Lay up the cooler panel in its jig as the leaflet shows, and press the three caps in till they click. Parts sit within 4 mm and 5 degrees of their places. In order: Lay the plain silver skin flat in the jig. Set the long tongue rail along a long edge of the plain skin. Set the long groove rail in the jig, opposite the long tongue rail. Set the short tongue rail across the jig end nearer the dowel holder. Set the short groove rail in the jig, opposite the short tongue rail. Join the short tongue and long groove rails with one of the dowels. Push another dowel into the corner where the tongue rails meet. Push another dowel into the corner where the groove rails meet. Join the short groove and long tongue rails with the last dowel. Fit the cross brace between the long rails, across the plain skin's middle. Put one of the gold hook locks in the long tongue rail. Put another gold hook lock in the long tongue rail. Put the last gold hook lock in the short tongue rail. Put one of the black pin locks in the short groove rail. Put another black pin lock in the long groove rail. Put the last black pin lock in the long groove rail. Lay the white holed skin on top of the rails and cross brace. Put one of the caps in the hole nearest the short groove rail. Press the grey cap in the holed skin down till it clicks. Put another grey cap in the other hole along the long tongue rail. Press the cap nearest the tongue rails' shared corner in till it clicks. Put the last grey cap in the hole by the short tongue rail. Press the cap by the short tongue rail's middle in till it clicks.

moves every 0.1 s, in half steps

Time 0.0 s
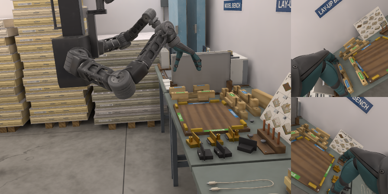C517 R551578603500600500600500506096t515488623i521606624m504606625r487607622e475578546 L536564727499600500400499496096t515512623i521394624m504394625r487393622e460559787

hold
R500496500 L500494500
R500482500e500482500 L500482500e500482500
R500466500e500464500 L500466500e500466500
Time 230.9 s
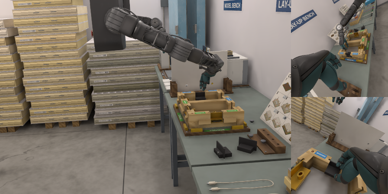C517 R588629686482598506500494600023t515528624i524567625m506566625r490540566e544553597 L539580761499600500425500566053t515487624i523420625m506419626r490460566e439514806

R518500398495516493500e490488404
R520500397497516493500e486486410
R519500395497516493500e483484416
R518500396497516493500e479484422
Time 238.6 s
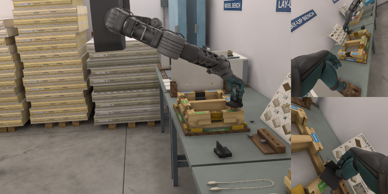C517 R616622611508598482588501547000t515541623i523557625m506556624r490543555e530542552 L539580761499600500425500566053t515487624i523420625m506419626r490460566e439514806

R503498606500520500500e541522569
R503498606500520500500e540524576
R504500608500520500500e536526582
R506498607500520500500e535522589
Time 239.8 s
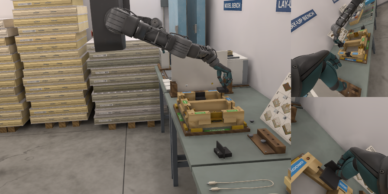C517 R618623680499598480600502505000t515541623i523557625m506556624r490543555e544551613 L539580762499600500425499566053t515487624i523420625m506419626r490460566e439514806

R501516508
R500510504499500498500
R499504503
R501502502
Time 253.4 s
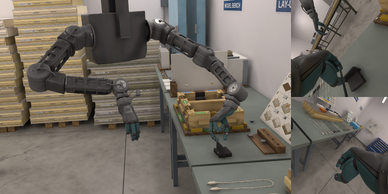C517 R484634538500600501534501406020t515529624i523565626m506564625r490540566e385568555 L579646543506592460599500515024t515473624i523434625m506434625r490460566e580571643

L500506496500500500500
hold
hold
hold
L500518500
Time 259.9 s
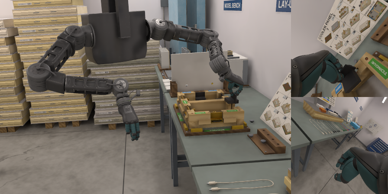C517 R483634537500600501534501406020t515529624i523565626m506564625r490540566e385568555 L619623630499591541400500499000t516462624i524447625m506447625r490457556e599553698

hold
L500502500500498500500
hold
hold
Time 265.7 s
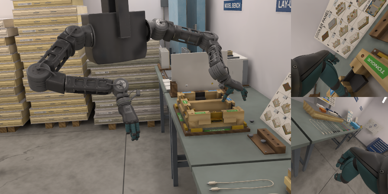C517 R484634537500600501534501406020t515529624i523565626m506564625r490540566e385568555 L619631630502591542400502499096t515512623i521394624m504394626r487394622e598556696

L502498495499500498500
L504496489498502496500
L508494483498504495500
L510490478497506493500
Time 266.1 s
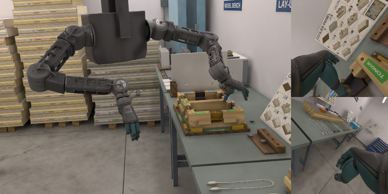C517 R484634537500600501534501406020t515529624i523565626m506564625r490540566e385568555 L621630628505591540400505501096t515512623i521394624m504394625r487394622e598557695

L512488473497506493500
L513486470496506491500e499510487
L515482465495506489500e496518486
L516480462494508487500e494520487
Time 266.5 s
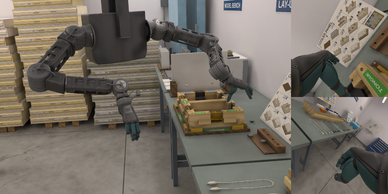C517 R484634537500600501534501406020t515529624i523565626m506564625r490540566e385568555 L624627621513592537401512505096t515512623i521394624m504394625r487394622e597559693

L519478459494508485500e494522485
L521474458493508484500e493522484
L522470455493508484500e492524482
L522468455492506482500e491526480
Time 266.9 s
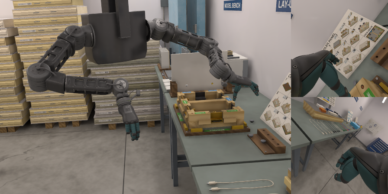C517 R484634537500600501534501406020t515529624i523565626m506564625r490540566e385568555 L629620610527591531404525510096t515512623i521394624m504394625r487394622e596564689

L523466459494504481500e488530479
L524462461493504479500e487532480
L526460465493502479500e484534479
L526460471495500478500e481536478
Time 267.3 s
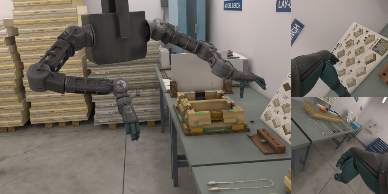C517 R484634537500600501534501406020t515529624i523565626m506564625r490540566e385568555 L635612602541588526409539511096t515512623i521394624m504394625r487394622e593571684

L528460479497496477500e480536478
L529462487498492477500e475538478
L530464498498490477500e471542480
L530468509501488478500e470542482
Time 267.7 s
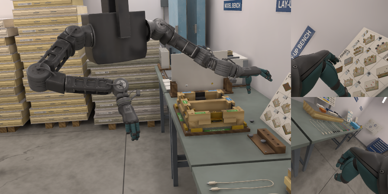C517 R484634537500600501534501406020t515529624i523565626m506564625r490540566e385568555 L642603600553580527416554504096t515513623i521394624m504394625r487394622e588579680

L529474522506484478500e466544482
L528478534509480481500e462544484
L525486546510476483500e460544485
L521494558514472483500e457546486
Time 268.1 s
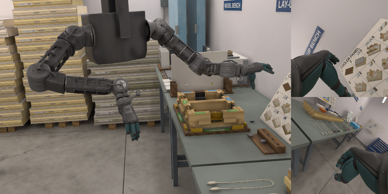C517 R484634537500600501534501406020t515529624i523565626m506564625r490540566e385568555 L649598609558570541424565495096t515513623i521394624m504394625r487394622e580589676

L516504572518468486500e453546488
L510514583522466490500e448544490
L502522593528464494500e445542494
L498524604530460493500e446540496
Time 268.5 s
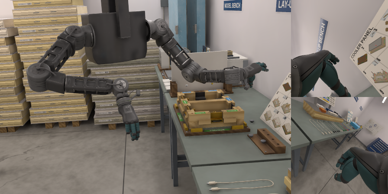C517 R484634537500600501534501406020t515529624i523565626m506564625r490540566e385568555 L650601629548557567431571488096t515513623i521394624m504394625r487394622e569598674

L510510616517454488500e458530494
L531484626496452476500e481512491
L546464630483452466500e499498492
L544464634479454461500e507492490
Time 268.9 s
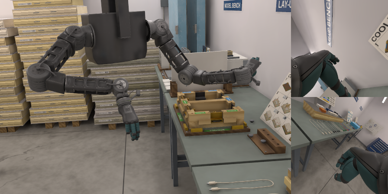C517 R484634537500600501534501406020t515529624i523565626m506564625r490540566e385568555 L656597657531553579454581464096t515513623i521394624m504394625r487394622e564602673

L533472639480454461500e508492492
L518482641486454463500e508494492
L506492642488454464500e508494492
L494502640492454466500e508494492
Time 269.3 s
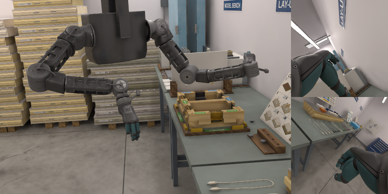C517 R484634537500600501534501406020t515529624i523565626m506564625r490540566e385568555 L659595688518555582493583445096t515513623i521394624m504394625r487394622e565601671

L484506636494456467500e508494494
L480506633495460469500e509494496
L475506631497464473500e510492498
L467510628498464475500e510492498
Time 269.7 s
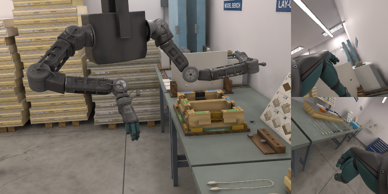C517 R484634537500600501534501406020t515529624i523565626m506564625r490540566e385568555 L653596717504555583526580446096t515513623i521394624m504394625r487394622e566600670

L455518625498466477500e510494498
L448524619497468479500e508494499
L447514624493472479500e513490499
L450490640489478474500e521486504
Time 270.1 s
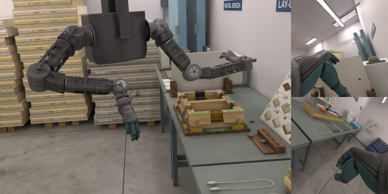C517 R483634537500600501534501406020t515529624i523565626m506564625r490540566e385568555 L641600745494558581549572452096t515513623i521394624m504394625r487394622e568598670

L444472651487480471500e525484507
L428470654487482471500e526482508
L414472643481482471500e529476507
L424466606467488475500e542462501
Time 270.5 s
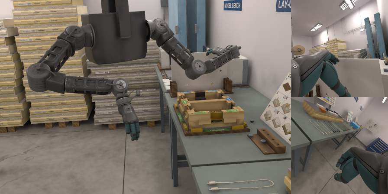C517 R483634537500600501534501406020t515529624i523565626m506564625r490540566e385568555 L627596773495568574567557452096t515513623i521394624m504394625r487394622e574594672

L458460553454498481500e549452496
L487458519450508485500e548448499
L495458509453516488500e544448500
L495458509459522487500e540450502
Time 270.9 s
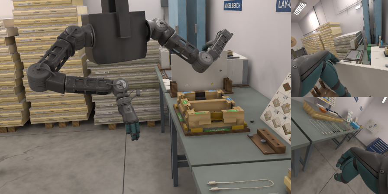C517 R484634537500600501534501406020t515529624i523565626m506564625r490540566e385568555 L622588779506589546569529434096t515513623i521394624m504394625r487394622e583584671

L492460508463524486500e537452504
L491460508469526485500
L489460509473528483500
L486462508478528484500
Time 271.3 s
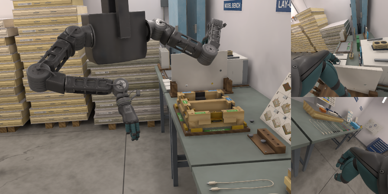C517 R484634537500600501534501406020t515529624i523565626m506564625r490540566e385568555 L620579780525595517554501416096t515513623i521394624m504394625r487394622e591573673

L483464512485528485500
L481464513489528485500e521458508
L477466512493526484500e520456511
L477468512497524484500e516462512
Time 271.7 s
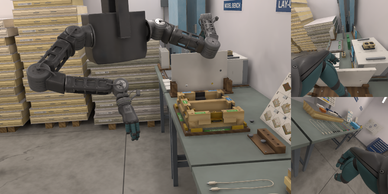C517 R484634537500600501534501406020t515529624i523565626m506564625r490540566e385568555 L616571782539592504535489407096t515513623i521394624m504394625r487394622e596564675

L475470513500522485500e514468516
L473472514501520488500e513468514
L472474515504518489500e511470515
L473478512506516489500e508474514
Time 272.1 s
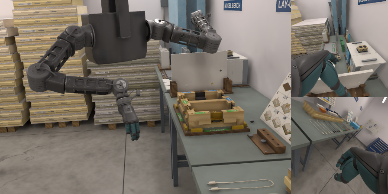C517 R484634537500600501534501406020t515529624i523565626m506564625r490540566e385568555 L611566785546589499521488403096t515513623i521394624m504394625r487394622e598557678

L473480512507516490500e508476514
L472482510507514490500e507478512
L474484509508510492500e505480515
L475488509508508494500e504482509
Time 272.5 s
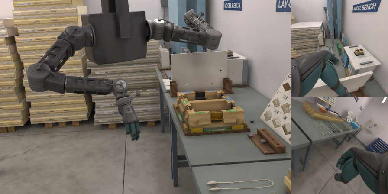C517 R484634537500600501534501406020t515529624i523565626m506564625r490540566e385568555 L605561787552585499510494401096t515513623i521394624m504394625r487394622e600552681

L478490510508508494500e504484509
L480490509507508495500e503488512
L483492505505506498500e502490510
L486494504505504498500e502488505
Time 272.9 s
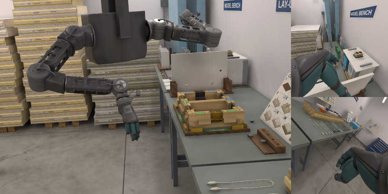C517 R483635537500600501534501406020t515529624i523565626m506564625r490540566e385568555 L601560789555584501504498400096t515513623i521394624m504394625r487394622e600549684

L488494503
L491496504504502498500
L495498502
hold
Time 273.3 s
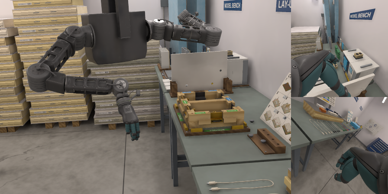C517 R483634537500600501534501406020t515529624i523565626m506564625r490540566e385568555 L599559789556583502503501400096t515513623i521394624m504394625r487394622e601548684

hold
L502520499t500493502i500503501m500503500r500503500
L502542499t500483502i500512501m500512500r500512500
L499566498
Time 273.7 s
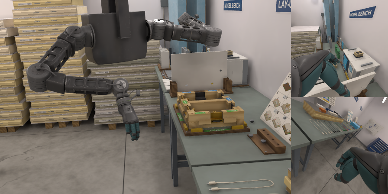C517 R484634537500600501534501406020t515529624i523565626m506564625r490540566e385568555 L600565789556583502503501400084t516501625i521403626m504402626r487402622e601549683

L500578500t500489500i500511500m500511500r500511500
L500566500t499492500i500511500m500512500r500511500
L499544498t499490500i500512500m500512500r500511500
L500524500t500489500i500511500m500512500r500511500
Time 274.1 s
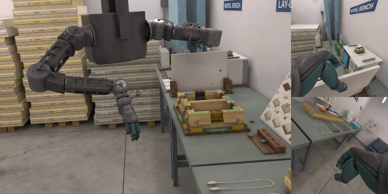C517 R484634537500600501534501406020t515529624i523565626m506564625r490540566e385568555 L599577789556583502503500400057t515489625i521417626m504416626r487415622e600549680

L500514500t500491500i500511500m500512500r500512500
L500508500t500493500i500505500m500505500r500505500
Lt500498500i500505500m500505500r500505500
Lt500497500r500503500
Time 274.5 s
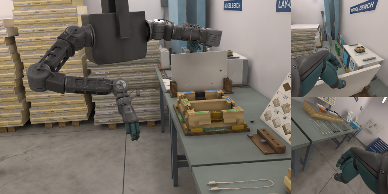C517 R484634537500600501534501406020t515529624i523565626m506564625r490540566e385568555 L599579789556583502503501400042t515481625i521425626m504424626r487423622e600549680

Lt500496499i500505499m500503499
Lt500499500i500501500m500501500
hold
L500502500t500501500
L500512504500498500500
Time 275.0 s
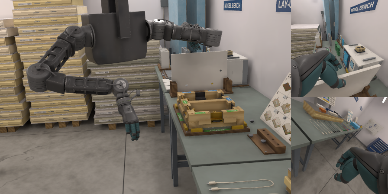C517 R484634537500600501534501406020t515529624i523565626m506564625r490540566e385568555 L600579789556583502503501400038t515480625i521427626m504427626r487426622e600549680

L500524509
L500534509502498499500
L500540504
L500542500
